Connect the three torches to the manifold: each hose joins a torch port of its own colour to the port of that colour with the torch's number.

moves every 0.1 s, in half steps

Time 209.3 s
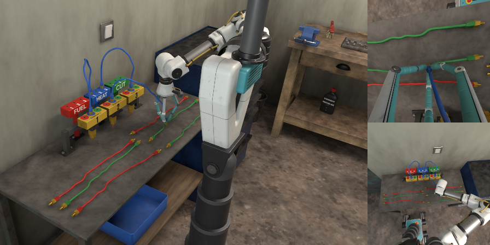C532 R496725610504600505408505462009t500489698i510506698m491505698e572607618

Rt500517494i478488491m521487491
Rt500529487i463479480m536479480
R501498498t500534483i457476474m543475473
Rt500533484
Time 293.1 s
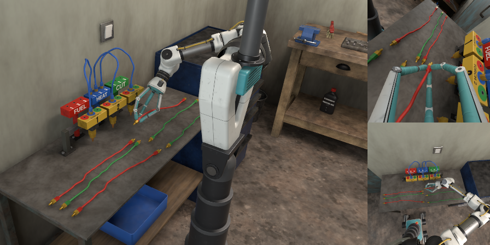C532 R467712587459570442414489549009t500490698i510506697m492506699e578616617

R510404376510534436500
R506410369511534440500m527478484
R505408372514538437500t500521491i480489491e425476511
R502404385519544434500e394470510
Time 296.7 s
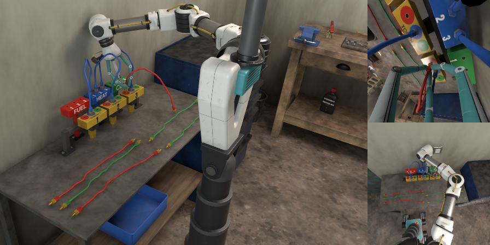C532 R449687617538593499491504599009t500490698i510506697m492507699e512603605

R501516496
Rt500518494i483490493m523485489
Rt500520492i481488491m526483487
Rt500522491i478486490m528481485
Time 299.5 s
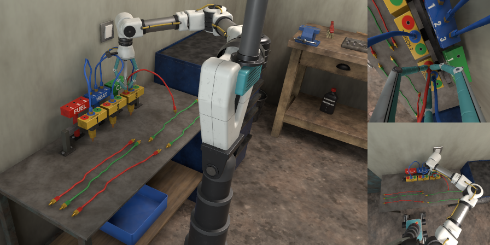C532 R449688617500600500490500599008t500492698i508505699m488507699e540604617

Rt500515494i480488491
Rt500516494m523487490
Rt500519492i475486487m527484487
R499494494t500523490i471483484m531482484
R498496492t500525489i468482483m534480483
R498502492t500528487i464479479m538478479
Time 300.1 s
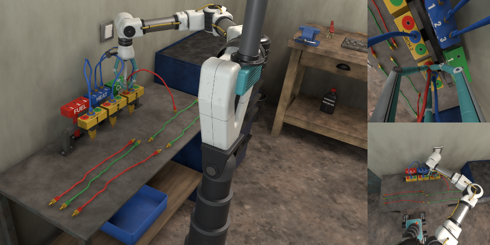C532 R449688617500600500490500599007t500492698i508505698m488507699e540604617

R500508492t500529486i463478478m539477478
R501518494i464478478
R501526494t500529486i463478477m540476477e496506499
R501532494t500530485i462477476m542476476
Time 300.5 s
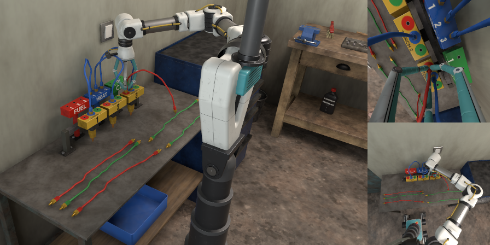C532 R448689617499600501490499599007t500493697i507506698m488507698e540604617

R501536494i461476476m542475476
hold
hold
R503518495
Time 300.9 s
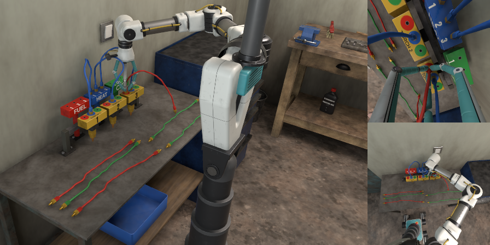C532 R448691616499600501490499599007t500493697i507506698m488507698e539604616

R503510495
R503506497
R503502497
R503500497
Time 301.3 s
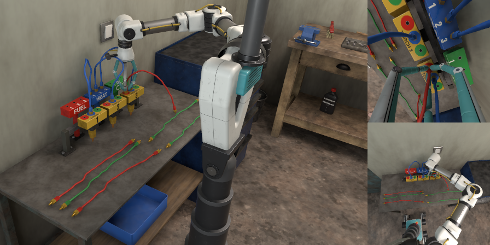C532 R448690616500600501490499599007t500493697i507506698m488507698e539604616

hold
hold
hold
R503498495
R503494497
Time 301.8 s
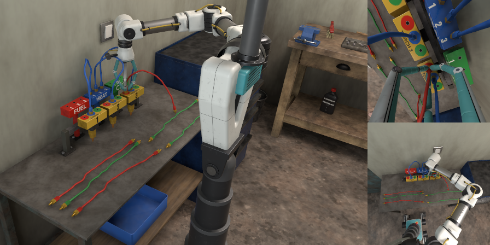C532 R448690616500600501490499599007t500493697i507505698m488507699e539604616

hold
R503492497
hold
hold
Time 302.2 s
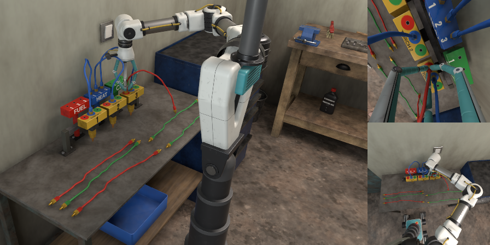C532 R449690617500600500490500599007t500493697i507505698m488507699e540604617

hold
R501494496t500525489i467480481m537479480
R501496496t500505497i488492493m516491492
Rt500484502i511505501m493504500
R501494496t500478503i518510502m486508501
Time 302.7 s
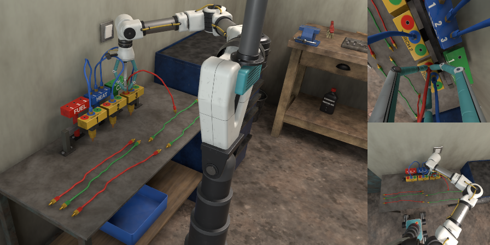C532 R449690617500600500490500599011t500489697i509505698m487507698e540604617

R503492495504494507500t500478502i520512502m484510501
R505492495510488516500t500491501i511506501m490506501
R509490494521478528500i503501500m498502500
R517482492529472538500t500501500i499499500
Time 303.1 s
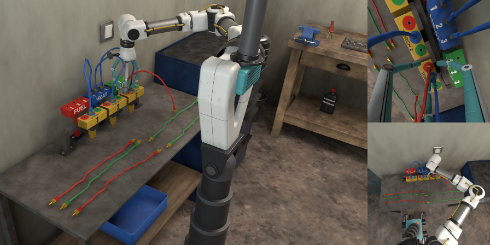C532 R448689617493600505485494599050t500469700i528516700m473516699e545604618

R538460487535468545500
R564438485535468545500
R596424488524476531500
R618418493513482513500
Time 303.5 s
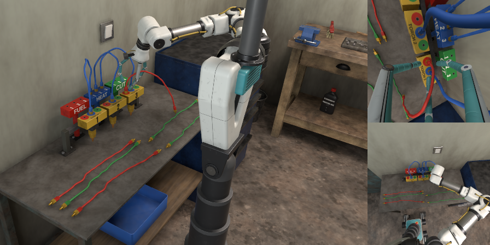C532 R453683617471594518474474593048t500470700i527515700m474516699e567604619

R625414500505478495500
R626410503504466481500
R619408509505444470500i498499499
R613414517510422463500i499500500m500499500
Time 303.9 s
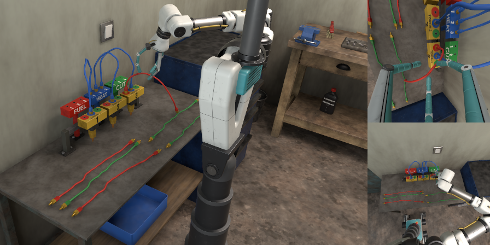C532 R472670617469593518461470587048t500470700i527515700m474516699e587601616

R599436528513400460500
R587462537516384461500
R576484546514374464500
R571498549513370468500
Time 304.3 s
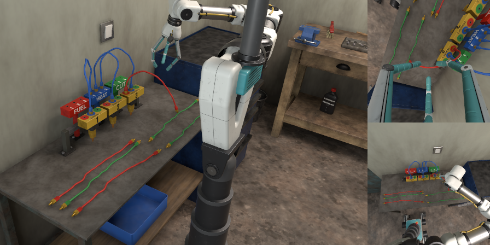C532 R489661622481597512417477552048t500469700i526515700m473515699e594599614

R565508551512368471500
R562514553510366473500
R558518554508366473500
R557522552507366476500
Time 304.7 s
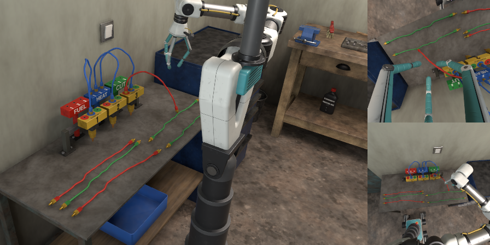C532 R501663631491599507404493474048t500469700i526515700m473515699e598600612

R555526553503366477500
R553526551501364479500
R551532550497364480500
R545538545495364481500
